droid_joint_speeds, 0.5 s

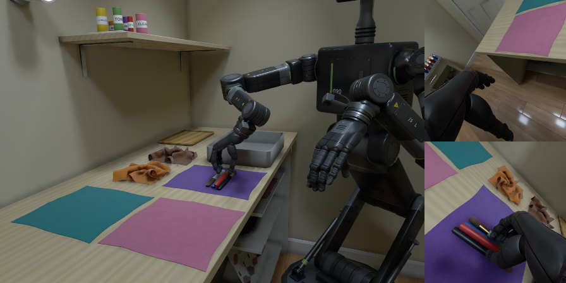R joints 79 29 -97 99 45 -98 122, 498 -155 843, 0 0 -100, 66 -75 -1, 24, tips 15 27 124, 21 66 125, 4 66 125, -12 67 121, -28 69 109. L joints 30 30 -13 119 27 -101 25, 474 249 932, 0 0 -100, -100 0 0, 96, tips 15 12 123, 21 -106 124, 4 -106 125, -13 -107 122, -28 -104 102. Torso joints 294. Base. Camera 1060 687 1191, -51 -83 -24, -85 53 -2

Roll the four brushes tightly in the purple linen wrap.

[0.25, 0.25, 0.13, 0.55, 0.19, -0.19, -0.13, 0.69, 0.000, 0.000, 0.000, 0.000, 0.000, 0.000, 0.000, 0.000, 0.000, 0.000, 0.000, 0.000, 0.000, 0.000, 0.000, 0.00, 0.00, 0.00, 0.00, 0.00, 0.00, 0.00, 0.00, 0.000, 0.000, 0.000, 0.000, 0.000, 0.000, 0.000, 0.000, 0.000, 0.000, 0.000, 0.000, 0.000, 0.000, 0.000, 0.000, 0.000, 0.000, 0.000]
